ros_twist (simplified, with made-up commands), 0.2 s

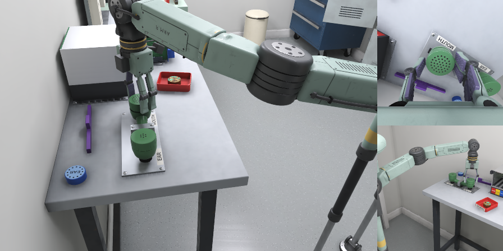R 731 -431 76, 0 0 -100, -26 96 0, 66. Base. Camera 925 256 514, -36 -72 -60, -90 44 0

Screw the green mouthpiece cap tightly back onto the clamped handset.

twist: {linear: {x: 0.000, y: 0.002, z: -0.003}, angular: {x: -0.03, y: -0.04, z: 2.06}}
gripper: {position: 0.066}
cmd_vel: {linear: {x: 0.000, y: 0.000}, angular: {z: 0.00}}
